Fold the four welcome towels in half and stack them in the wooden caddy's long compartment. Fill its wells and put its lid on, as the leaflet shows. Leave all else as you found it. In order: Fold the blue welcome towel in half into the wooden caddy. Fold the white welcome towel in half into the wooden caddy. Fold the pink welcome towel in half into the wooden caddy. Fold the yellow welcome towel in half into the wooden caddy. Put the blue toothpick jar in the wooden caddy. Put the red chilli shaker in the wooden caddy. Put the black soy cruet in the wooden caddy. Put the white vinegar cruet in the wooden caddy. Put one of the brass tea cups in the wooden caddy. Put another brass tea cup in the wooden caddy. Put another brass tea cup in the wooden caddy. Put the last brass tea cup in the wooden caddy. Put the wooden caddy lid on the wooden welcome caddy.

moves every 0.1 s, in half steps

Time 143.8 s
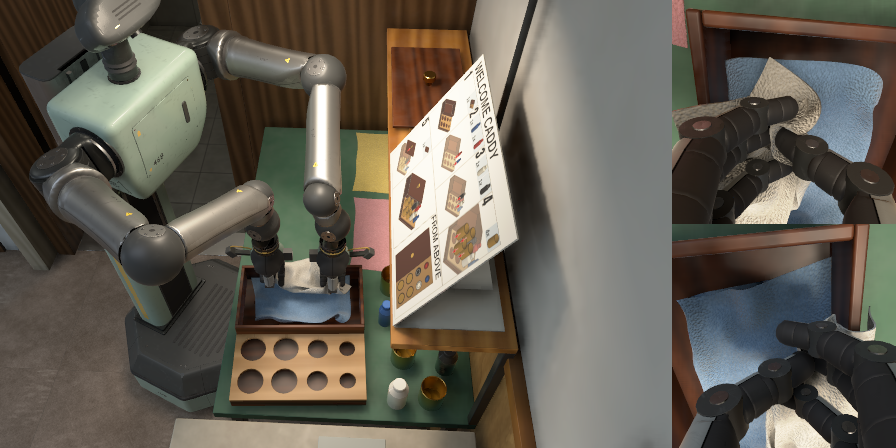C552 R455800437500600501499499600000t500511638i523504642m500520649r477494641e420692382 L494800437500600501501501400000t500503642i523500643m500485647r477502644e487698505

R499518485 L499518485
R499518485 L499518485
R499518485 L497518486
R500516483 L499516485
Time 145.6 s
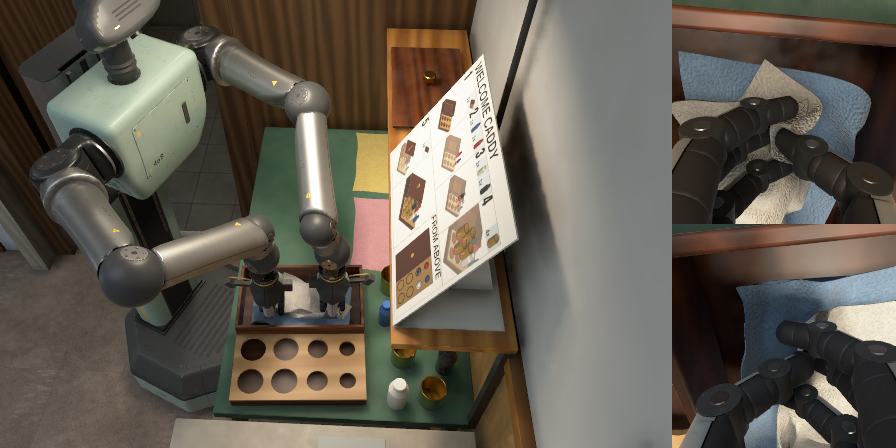C552 R455807421500600501499499600000t500511638i523504642m500520649r477494641e412696374 L494807425500600501501501400000t500503642i523500643m500485647r477502644e478705491

hold
hold
R500498504 L500498504
R500498506
L500498504
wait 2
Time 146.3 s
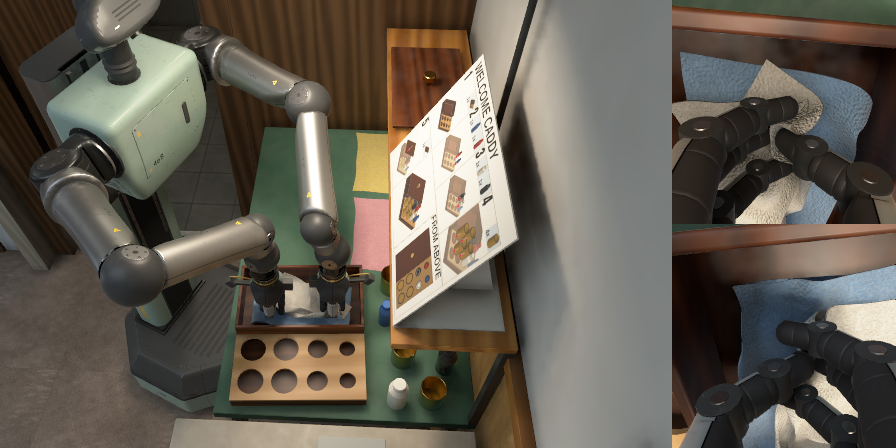C552 R455807422500600501499499600000t500511638i523504642m500520649r477494641e412696375 L494807425500600501501501400000t500503642i523500643m500485647r477502644e478705492

R500494506 L498494505
R500490511 L499490509
R498484518 L499484513
R498480524 L498478518
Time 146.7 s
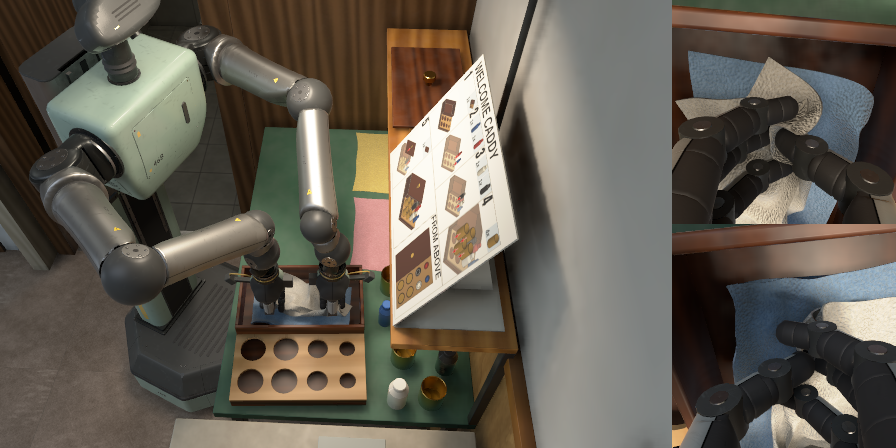C552 R455805424500600501499499600000t500511638i523504642m500520649r477494641e413695375 L494805426500600501501501400000t500503642i523500643m500485647r477502644e480704493

R500474528 L499474520
R499472530 L500472522
R497470531 L500470522
R498468529e510478515 L500468523
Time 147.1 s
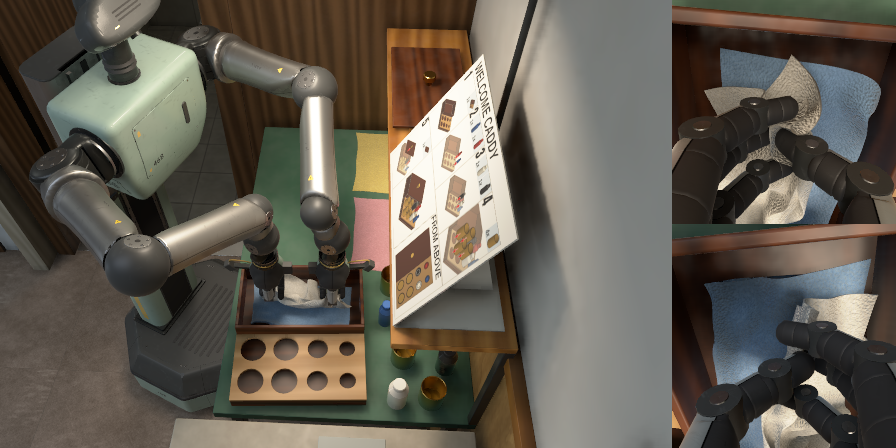C552 R455799429500600501499499600000t500511638i523504642m500520649r477494641e415692378 L494799430500600500501500400000t500503642i523500643m500485647r477502644e482699498

R499466526 L498468524503502501500
R499466526 L498466524
R498466524 L498464522500500500500
R498464522 L500464523
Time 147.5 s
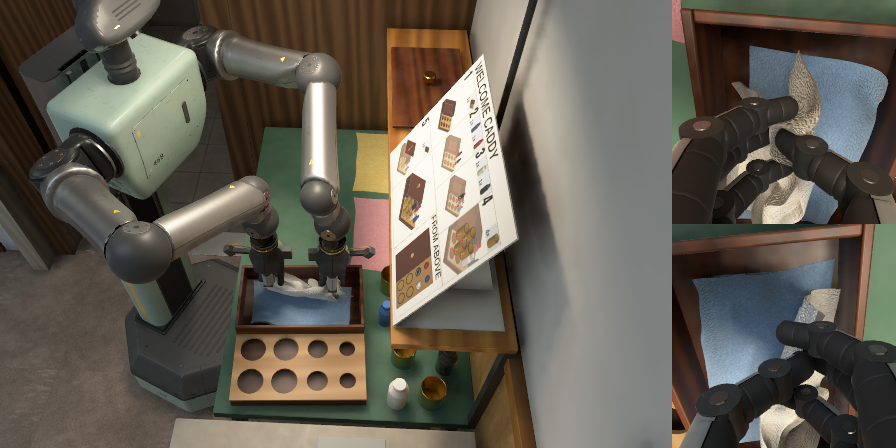C552 R455792434500600501499499600000t500511638i523504642m500520649r477494641e416687381 L494792435500600501501501400000t500503642i523500643m500485647r477502643e485694503

R498464522 L501464525
R498464524 L499464526
R499466526 L499466526
R498468529 L497470527
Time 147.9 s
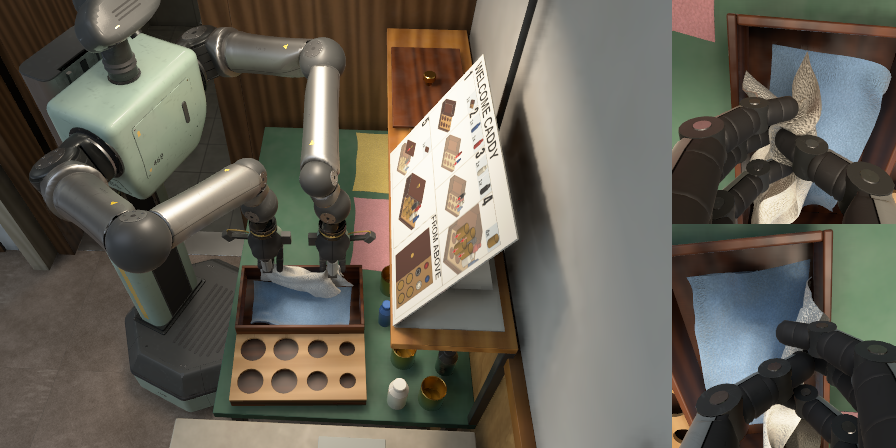C552 R455785439500600501499499600000t500511638i523504642m500520649r477494641e416683383 L494785440500600501501501400000t500503642i523500643m500485647r477502643e487689509

R498468529 L501468530
R499468530e507478519 L499466532e504472526
R497470533e508478521 L499468532e499464526
R496472536 L497472533e497464527
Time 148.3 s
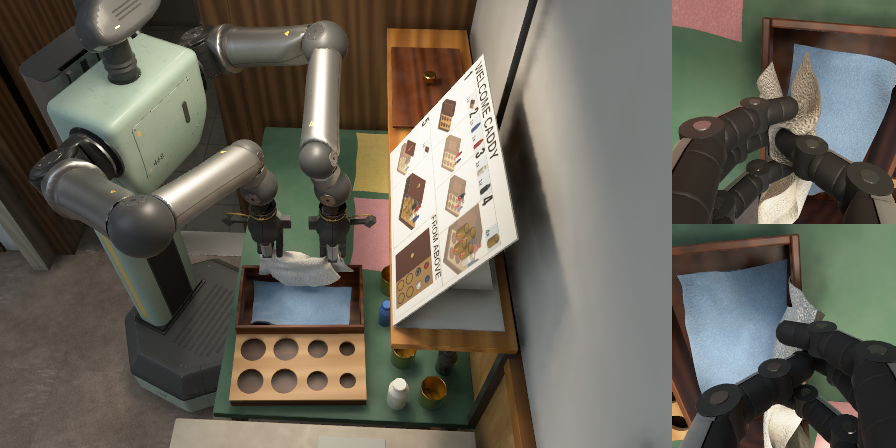C552 R455778445500600501499499600000t500511638i523504642m500520649r477494641e418678387 L494778446500600501501501400000t500503642i523500643m500485647r477502643e487683515

R498480535 L498480535e500474528
R499486537 L498486535
R499494537 L501494536
R500500539 L501498538
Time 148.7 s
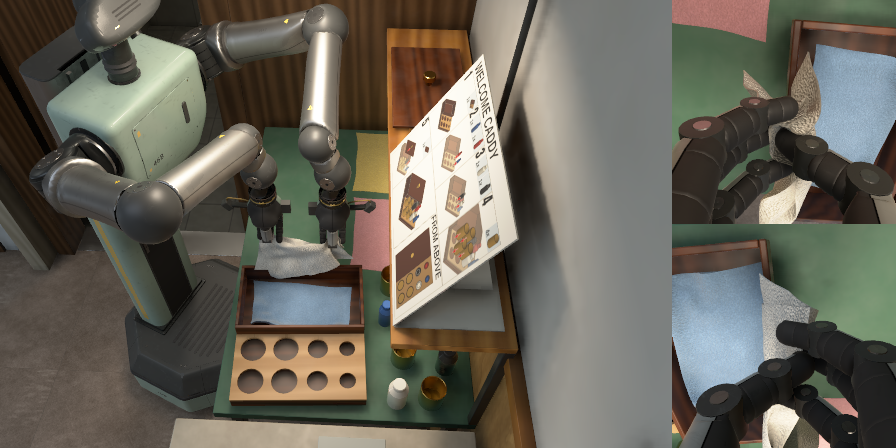C552 R455775453500600501499499600000t500511638i523504642m500520649r477494641e421677392 L494775453500600501501501400000t500503642i523500643m500485647r477502643e488678523

R500502539 L500502540
R500504540 L498504541
R498506541 L498504541
R498506541 L498504541
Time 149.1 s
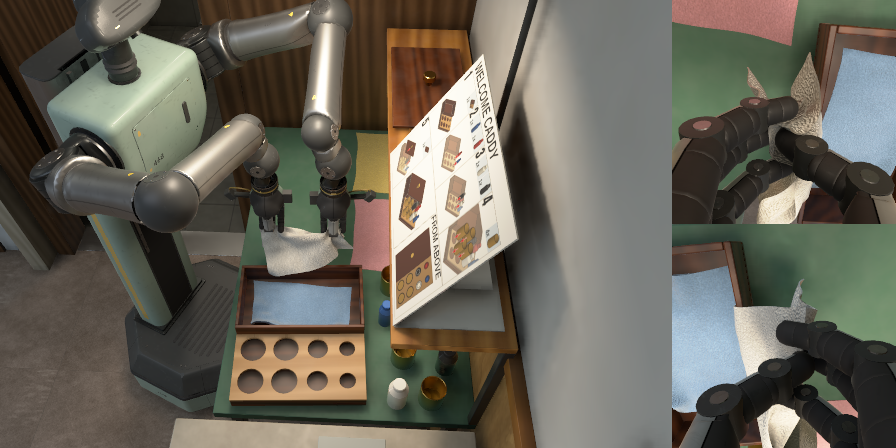C552 R455776462500600501499499600000t500511638i523504642m500520649r477494641e426677398 L494776462500600501501501400000t500503642i523500643m500485647r477502643e490678531

R498506541 L498506541
R498506541 L498508541
R496508540e521502533 L498508541
R496508540 L496506540
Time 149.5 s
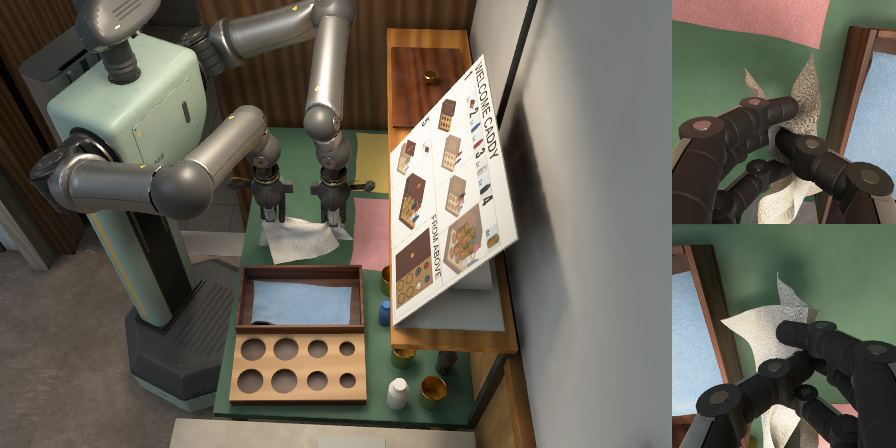C552 R455778471500600501499499600000t500511638i523504642m500520649r477494641e431678406 L494778471500600501501501400000t500503642i523500643m500485647r477502643e492679539

R495508538 L496506540500502500500
R491510540500502500500 L494508541
R490510540 L491510544500502500500
R488512543502504499500 L489512545501504497500
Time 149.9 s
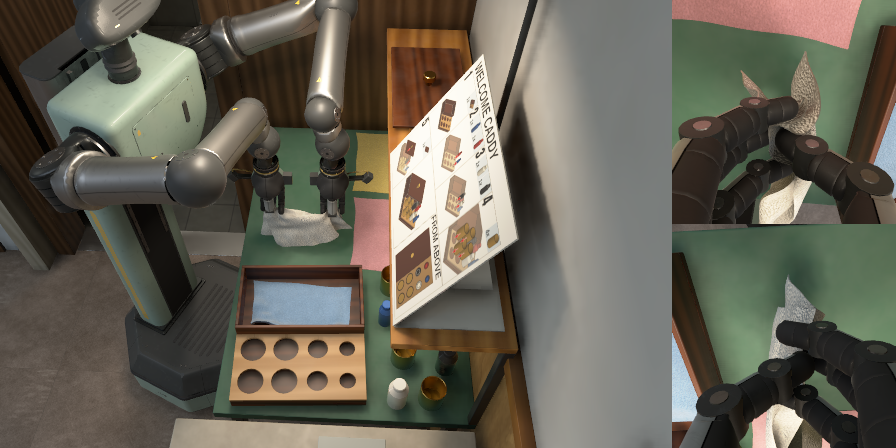C552 R454780479500600501500499600000t500511638i523504642m500520649r477494641e435680413 L493780480500600501500501400000t500503642i523500643m500485647r477502643e493680548

R490514540 L490514542
R488516537500502500500 L491514540500502500500
R490518530500504500500 L490516531500504500500
R493520522 L492520524500504500500
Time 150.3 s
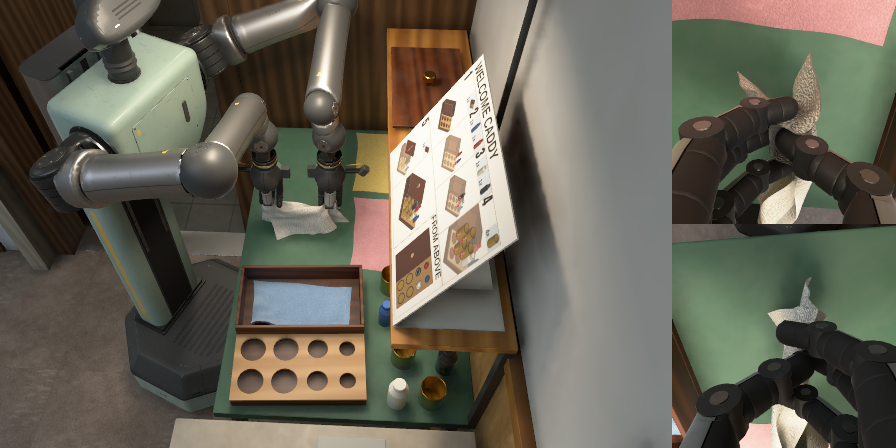C552 R452784488500600501503499600000t500511638i523504642m500520649r477494641e439683420 L491784489500600501497501400000t500503642i523500643m500485647r477502643e494682555

R495524508 L494524513
R496528500 L496528501
R497534493500502500500 L495534493
R498538488e504518500 L496538489
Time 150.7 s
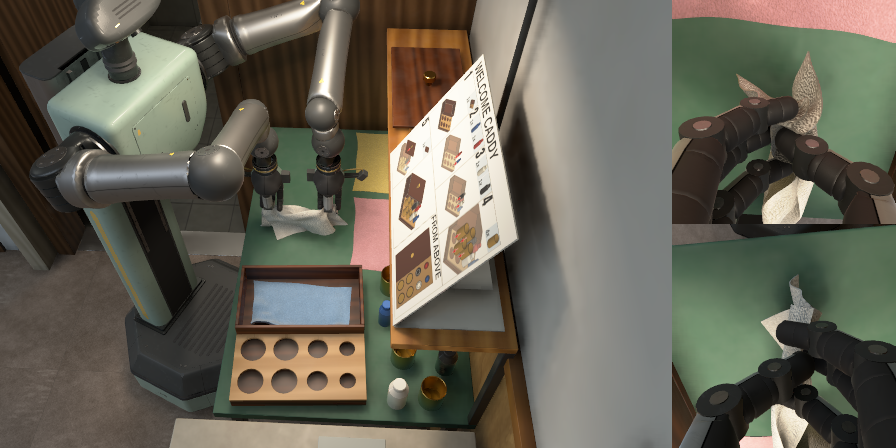C552 R451791488500600501504499600000t500511638i523504642m500520649r477494641e441688422 L491791490500600501496501400000t500503642i523500643m500485647r477502643e495686555

R497536486 L496534484
R497532482 L497532480
R495530476 L495530476
R496528472 L494528472
